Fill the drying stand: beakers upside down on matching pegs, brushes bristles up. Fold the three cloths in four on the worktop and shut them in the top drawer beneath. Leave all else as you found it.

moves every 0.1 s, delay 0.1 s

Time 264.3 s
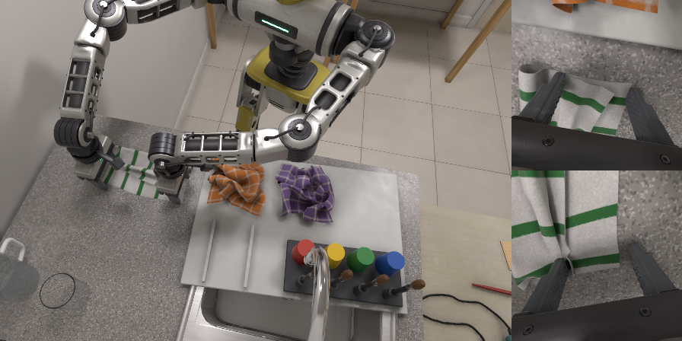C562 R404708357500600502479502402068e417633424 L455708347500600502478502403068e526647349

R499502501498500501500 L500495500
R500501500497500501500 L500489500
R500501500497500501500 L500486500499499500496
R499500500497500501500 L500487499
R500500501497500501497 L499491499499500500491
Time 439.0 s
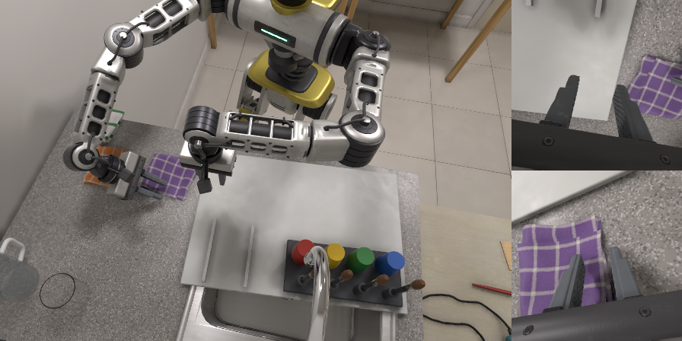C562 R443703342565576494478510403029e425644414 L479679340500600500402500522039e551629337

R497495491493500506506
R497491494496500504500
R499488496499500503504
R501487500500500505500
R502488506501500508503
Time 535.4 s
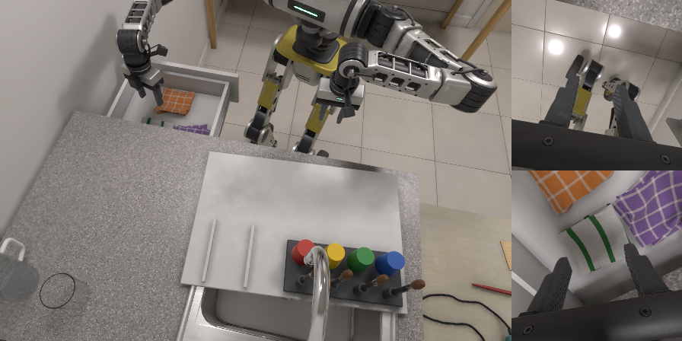C562 R424711428502600493585494447057e430667503 L558687391500600500402500522039e628644380

R508496517499511498500
R510495522499513497500
R511495524499514497497
R511495525498515497500
R511494525498516497500
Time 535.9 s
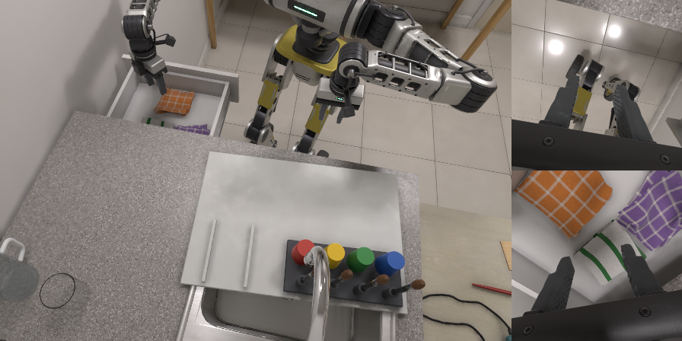C562 R429708439505599489569489429054e430665516 L558687391500600500402500522039e628644380

R511494525499515496500
R511495524499515496497
R510496522499514497500
R509495519499512498500
R506496514499508498500
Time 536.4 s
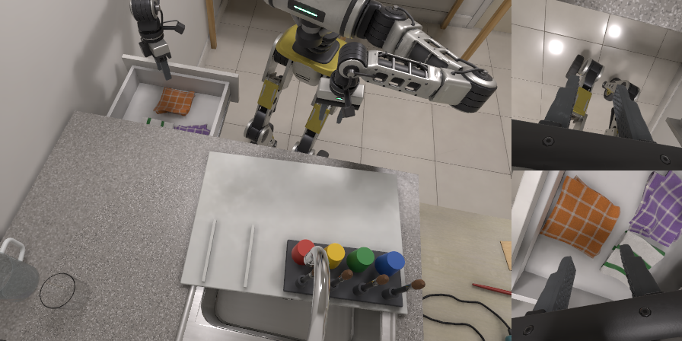C562 R434706452507599485547484413051e433660531 L558687391500600500402500522039e628644380

R503498509499505498500
R502500504
hold
R500500500
hold
R500500500500500500497
R500500503499502499497
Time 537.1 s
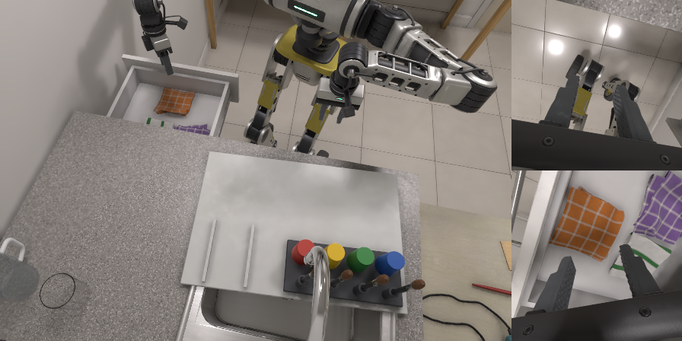C562 R435705455508598484542483411051e435659535 L558687391500600500402500522039e628644380

R501500507498504497500
R503501512497507495500
R505501516496510493495
R505501518496512492500
R505501518495512491497
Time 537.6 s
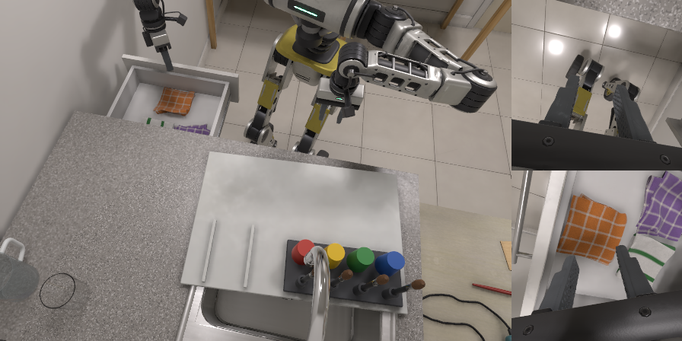C562 R436705460514597478529475408043e440654545 L558687391500600500402500522039e628644380

R505501519495512491500
R505501519495512491497
R505501519495512491500
R504501519495512491497
R504501519495512492500
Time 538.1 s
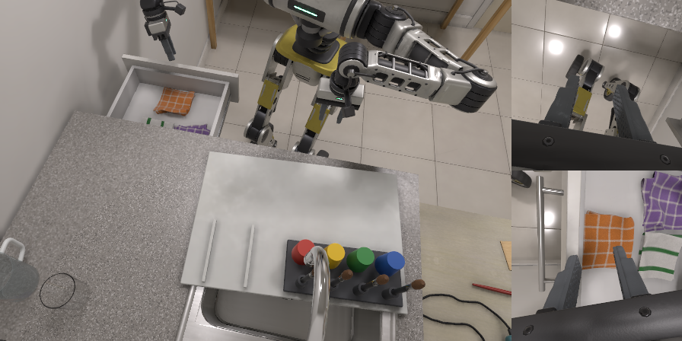C562 R438706471524591466502464407034e450646558 L558687391500600500402500522039e628644380

R504501519495511492500
R504504519495509493500
R504509519496507495496
R504515519496504498500
R503519519496502500500
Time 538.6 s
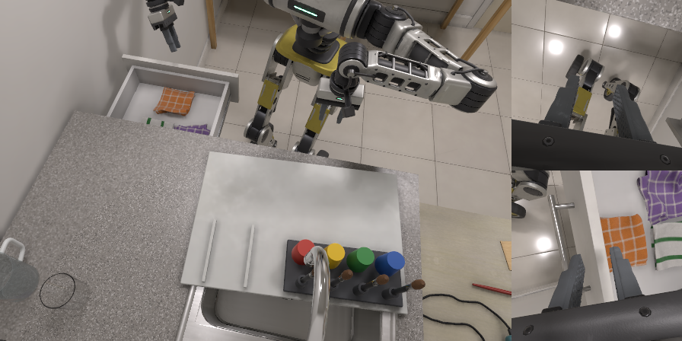C562 R439709481528584454481458411030e461641566 L558687391500600500402500522039e628644380

R503521519496501501500
R503522517496500501500
R502523511496499501500
R502523504497500501500
R502524499498500501500
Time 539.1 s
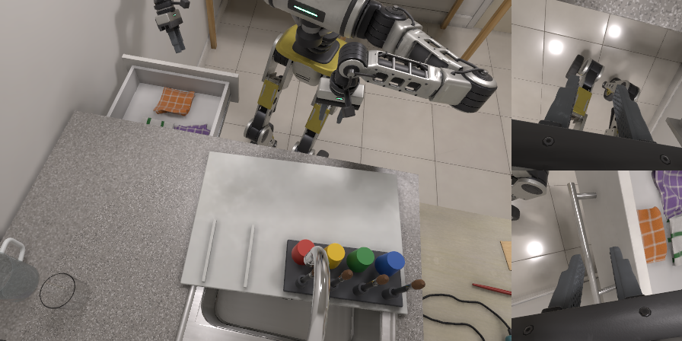C562 R440721489527581447481450415030e464642568 L558687391500600500402500522039e628644380

R501524497498500501500
R502522495498500500500
R502520494498500500500
R503517493
R503514492
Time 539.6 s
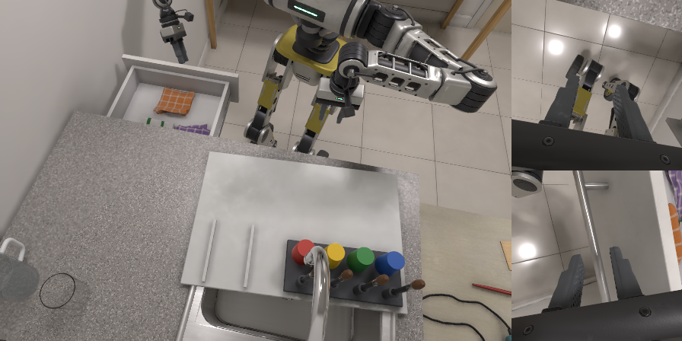C562 R442733487526578444481447417030e459647565 L558687391500600500402500522039e628644380

R503512492
R503511492
R503508494
R502506496
hold
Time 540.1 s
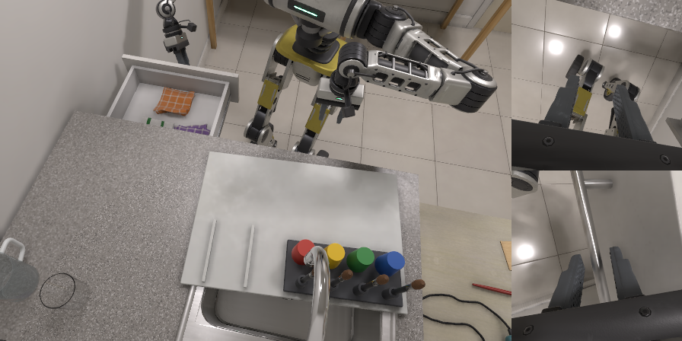C562 R443739483526579444481447417030e455649562 L558687391500600500402500522039e628644380

hold
hold
R500500500500500500495
hold
hold
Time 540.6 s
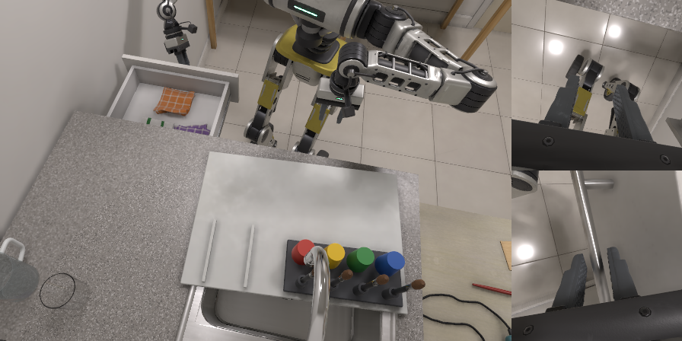C562 R444739483526579444481447417025e454649562 L558687391500600500402500522039e628644380

hold
R500499500500500500495
hold
R500500500500500500496
hold
R500500500500500500495
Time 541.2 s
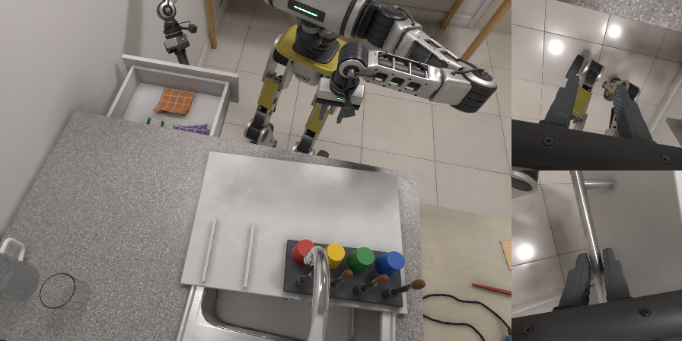C562 R444739483526579444481447417016e454649562 L558687391500600500402500522039e628644380

R500500499
R500500499500500500497
hold
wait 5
R499500496
R498500491499500500500
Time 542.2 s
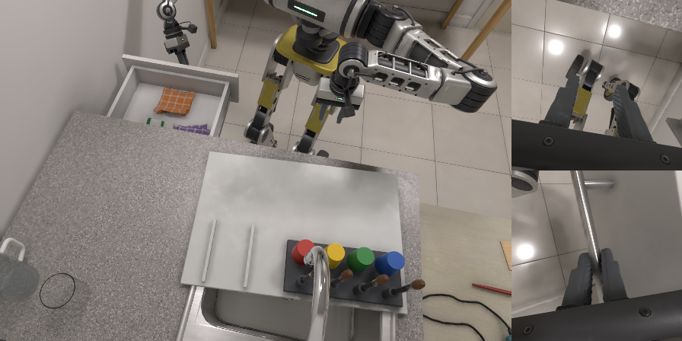C562 R443739483526579444482447417012e454649562 L558687391500600500402500522039e628644380

R495500483
R493500476498500501500
R492500472
R492500472498500501500
R492500472498500501500
